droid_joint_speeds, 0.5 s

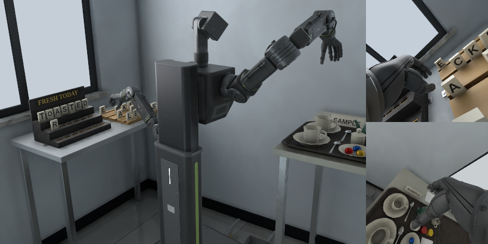R joints 33 131 -11 104 129 -69 3, 360 -439 419, 0 0 -100, 100 0 0, 81, tips 13 -10 103, 18 89 104, 3 90 105, -11 90 102, -24 88 86. L joints -3 7 92 124 -6 -67 8, 40 682 80, -8 46 -88, 14 -87 -47, 21, tips 12 -22 105, 20 -56 106, 6 -56 105, -8 -34 56, -18 -33 50. Torso joints 677. Base. Camera -1222 -1163 713, 67 67 -32, 70 -71 -3

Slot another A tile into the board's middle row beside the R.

[0.00, 0.00, 0.00, 0.00, 0.00, 0.00, 0.00, 0.00, 0.000, 0.000, 0.000, 0.000, 0.000, 0.000, 0.000, 0.000, 0.000, 0.000, 0.000, 0.000, 0.000, 0.000, 0.000, 0.07, -0.02, -0.08, -0.04, -0.11, 0.06, 0.04, 0.73, 0.000, 0.000, 0.000, 0.000, 0.000, 0.000, 0.000, 0.000, 0.000, 0.000, 0.000, 0.000, 0.000, 0.000, 0.000, 0.000, 0.000, 0.000, 0.000]
